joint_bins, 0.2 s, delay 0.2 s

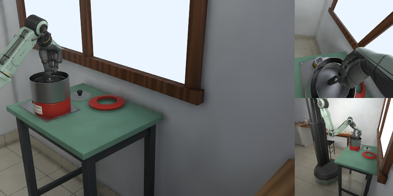R joints -14 11 122 21 -100 -27, 523 202 195, 2 0 -100, 63 78 1, 25, tips 20 32 149, 30 77 150, 8 77 150, -14 52 67. Torso joints 667. Base. Camera 123 -1232 665, 50 77 -39, 84 -54 1

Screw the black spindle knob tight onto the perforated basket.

129 128 128 130 127 125 23 128 128 128 128 128 128 128 128 128 128 128 128 128 128 128 128
